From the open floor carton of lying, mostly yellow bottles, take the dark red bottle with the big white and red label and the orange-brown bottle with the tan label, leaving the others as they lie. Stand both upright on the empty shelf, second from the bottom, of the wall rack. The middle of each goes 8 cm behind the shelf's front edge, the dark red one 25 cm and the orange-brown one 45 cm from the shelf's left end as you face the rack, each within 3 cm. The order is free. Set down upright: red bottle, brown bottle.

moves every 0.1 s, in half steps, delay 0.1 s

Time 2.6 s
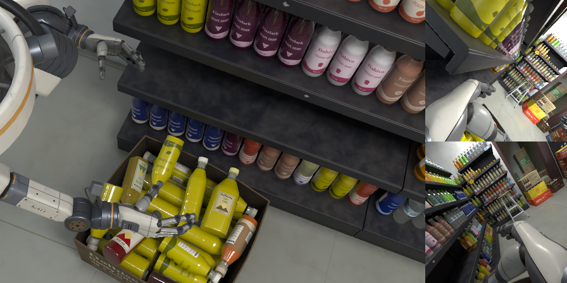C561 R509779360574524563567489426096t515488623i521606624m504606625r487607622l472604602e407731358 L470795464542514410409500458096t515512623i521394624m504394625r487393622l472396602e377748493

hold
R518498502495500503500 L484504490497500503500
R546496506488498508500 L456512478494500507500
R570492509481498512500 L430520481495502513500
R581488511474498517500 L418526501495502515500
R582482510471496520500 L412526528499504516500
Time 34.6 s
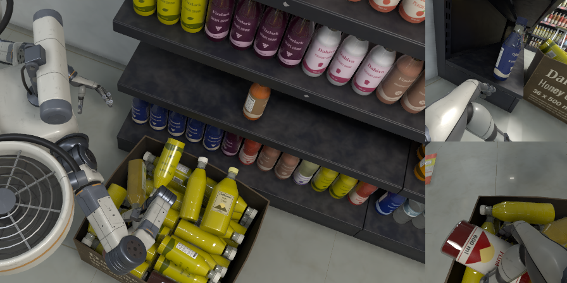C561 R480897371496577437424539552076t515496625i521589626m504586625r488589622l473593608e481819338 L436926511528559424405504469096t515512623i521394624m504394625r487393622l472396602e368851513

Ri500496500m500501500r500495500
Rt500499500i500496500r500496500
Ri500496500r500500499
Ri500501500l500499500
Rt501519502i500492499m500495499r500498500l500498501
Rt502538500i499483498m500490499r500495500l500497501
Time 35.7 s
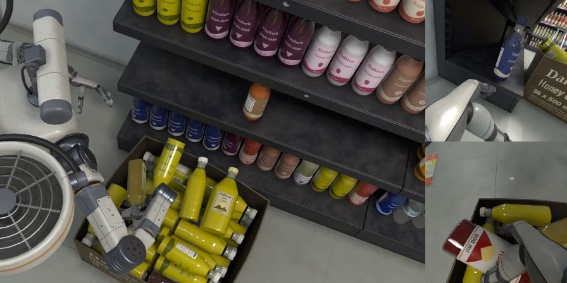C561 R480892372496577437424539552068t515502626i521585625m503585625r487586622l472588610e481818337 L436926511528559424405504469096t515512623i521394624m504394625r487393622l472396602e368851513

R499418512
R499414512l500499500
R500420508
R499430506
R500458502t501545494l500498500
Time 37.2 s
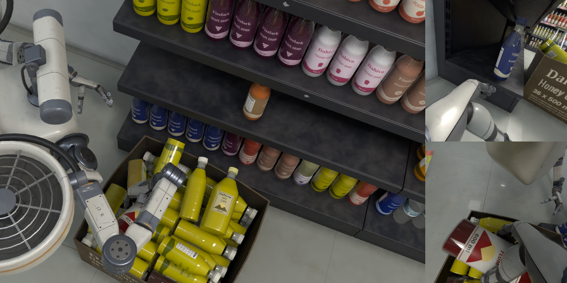C561 R487864383502590457422529556068t515502625i521585625m504585625r487585622l473586609e478807335 L436926511528559424405504469096t515512623i521394624m504394625r487393622l472396602e368851513

R530472539535490491500
R530472539535490491500
R528470539535490491500
R526470538535490491500l500497501
R526470540535490489500
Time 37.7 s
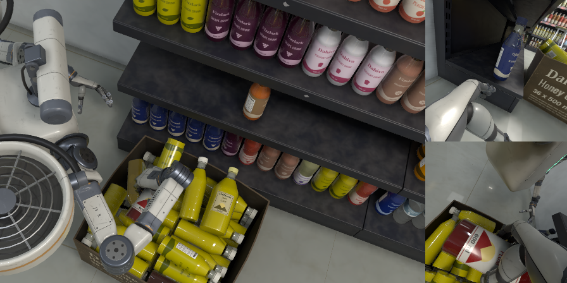C561 R496857395512599489419516556068t515501625i521584625m504584625r488585622l473585609e477805334 L436926511528559424405504469096t515512623i521394624m504394625r487393622l472396602e368851513

R522470540535492489500
R522470542535492489500
R520470541534490487500
R517470543534490487500
R517470545534490487500
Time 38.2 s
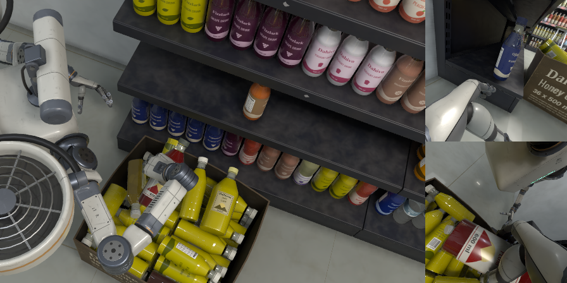C561 R502850407522595522415507552068t516501625i521584625m504584625r488584622l473585609e476804334 L436926511528559424405504469096t515512623i521394624m504394625r487393622l472396602e368851513

R517470545534490487500
R515470544534490487500t498546494l500499500
R515470546536492487500
R514470548536492485500
R512472548534492485500
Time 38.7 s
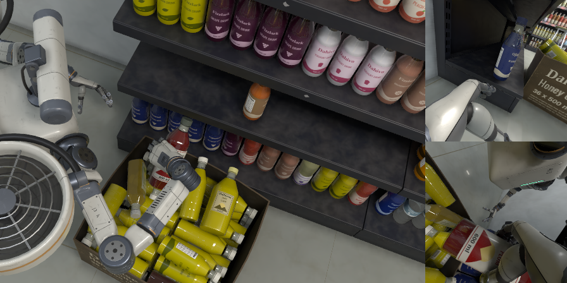C561 R507842421529580553411501546068t516501625i521584625m504584625r488584622l473585609e477805334 L436926511528559424405504469096t515512623i521394624m504394625r487393622l472396602e368851513

R512472550534492485500
R511472552534492485500
R511472552534492485500
R513474554534492487500t497546493i499474496l500498500
R514474558534494485500
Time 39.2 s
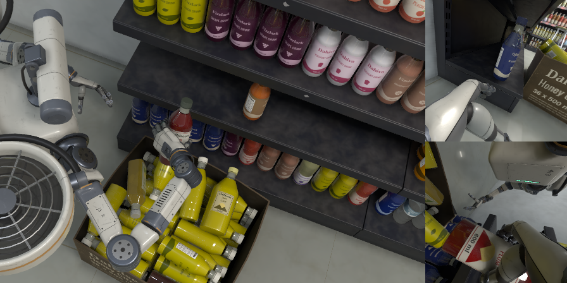C561 R510835436533554577408500540068t516501625i522584625m504584625r488584622l473585609e481809336 L436926511528559424405504469096t515512623i521394624m504394625r487393622l472396602e368851513

R513472562534494485500
R514474567534494485500t496546493l499497501
R517478571532494486500
R521484580524496491500
R526488587515498495500e553560579
